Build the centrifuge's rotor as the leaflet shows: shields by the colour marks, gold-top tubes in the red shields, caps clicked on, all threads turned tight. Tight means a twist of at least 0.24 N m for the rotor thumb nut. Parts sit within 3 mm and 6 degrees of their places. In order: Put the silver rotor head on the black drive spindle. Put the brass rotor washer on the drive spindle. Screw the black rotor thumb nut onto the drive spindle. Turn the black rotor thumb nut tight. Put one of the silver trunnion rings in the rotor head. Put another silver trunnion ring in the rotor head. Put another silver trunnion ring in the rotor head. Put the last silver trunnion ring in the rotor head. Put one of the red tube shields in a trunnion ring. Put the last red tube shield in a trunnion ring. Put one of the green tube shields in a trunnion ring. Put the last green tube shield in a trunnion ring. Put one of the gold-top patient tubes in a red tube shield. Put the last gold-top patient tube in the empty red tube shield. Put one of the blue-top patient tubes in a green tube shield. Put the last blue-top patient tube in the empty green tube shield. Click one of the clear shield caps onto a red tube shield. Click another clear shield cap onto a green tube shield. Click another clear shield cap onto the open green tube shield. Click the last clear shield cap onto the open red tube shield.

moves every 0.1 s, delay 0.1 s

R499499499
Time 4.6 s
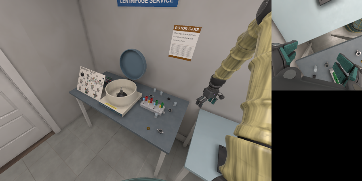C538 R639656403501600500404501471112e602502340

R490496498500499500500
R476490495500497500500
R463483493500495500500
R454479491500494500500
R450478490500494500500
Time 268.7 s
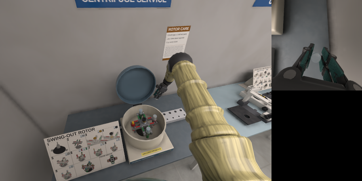C538 R557688465460592502504500600027e556559377

R512466461499510500500
R510467459498509500500
R507469457498509500500
R504470456499510500500
R500472454499510500500
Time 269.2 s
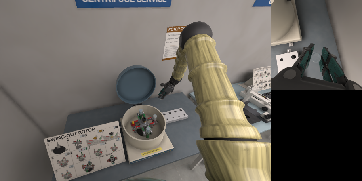C538 R563670443461592509522500597027e560527367

R496473453499509500500
R490475454499509500500
R485477454499510500500e500459472
R479479456499510500500e498463473
R474481458499509500500e496467474
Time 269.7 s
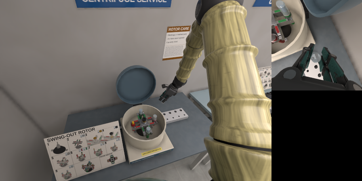C538 R559658421463592516539500592027e562502352

R469483460499510500500e495470475
R465485462499510500500e496474476
R463487465499510500500e498478478
R461488467499509500500e502482481
R458489470499508500500
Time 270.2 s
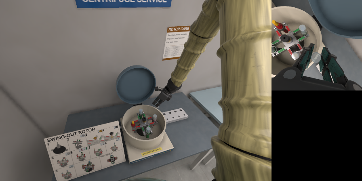C538 R540648398468592522557500582027e562486339

R458491472499508501500
R459493474
R463493477500501501500e553512500
R463495478e549519506
R458495476e536522510
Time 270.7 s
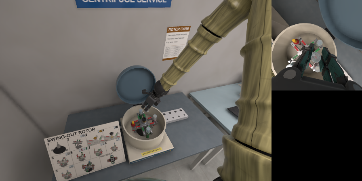C538 R518644384470592525564500577027e578484334

R455499475e520524516
R454505474e509528523
R464513478e505531526
R480520487500500501500
R492521494
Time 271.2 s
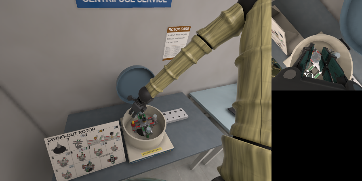C538 R498646372470592525564500577027e588497344

R497516497
R499510499
R500509499
R500507500
hold
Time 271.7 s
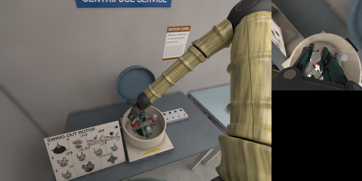C538 R496655370469592525564501577027e590508351

hold
hold
hold
hold
hold
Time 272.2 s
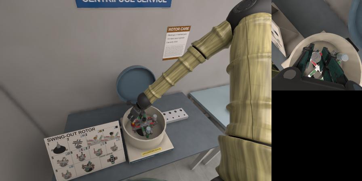C538 R496655371469592525564501577027e590509351

hold
hold
R500506496503500503500
R501512494506500507500
R504513496507500509500
R505511498506500508500
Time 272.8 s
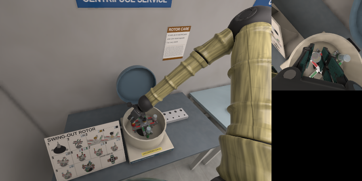C538 R496658369466590528564500577027e599518354

R502506497504500505500
hold
hold
hold
R501500501
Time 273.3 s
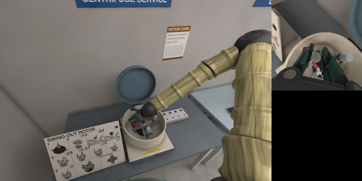C538 R497661368459585533564501577027e611532355

hold
hold
hold
hold
R499502499
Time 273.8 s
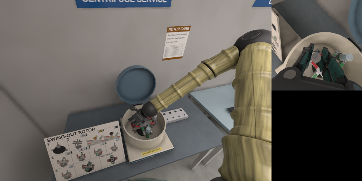C538 R497661368459585533564501577027e611531354

R498503498
R498503499
hold
R499501501
R498500501
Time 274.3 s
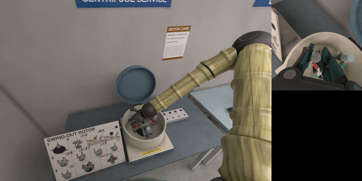C538 R497662368459585533564501577027e610533355

R498500501
R498500501
R498501500
R498502500499500498500
R498503500496500495500
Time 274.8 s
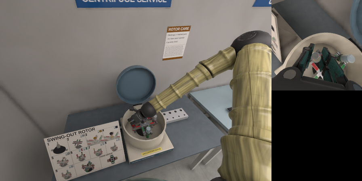C538 R496662369459585533564501577027e609533356

R497505500494500493500
R496506500494500493500e463476504
R498507500494501494500e467480503
Re480491502
R500506499498500499500
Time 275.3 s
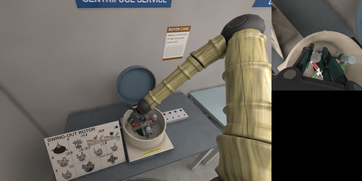C538 R495663370469591526564500577027e593519357

hold
hold
R501496499e503498498
R501487499e502487492
R501481500
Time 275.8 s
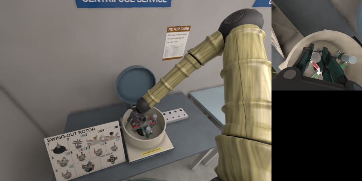C538 R495662370469592525564501577027e590517356

R500482500
R499489500
hold
hold
hold
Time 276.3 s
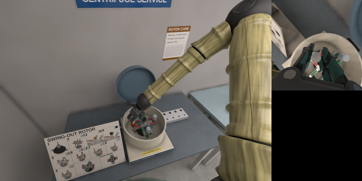C538 R495655370469592524564501577027e590509352

hold
hold
hold
hold
R502505499503500503500
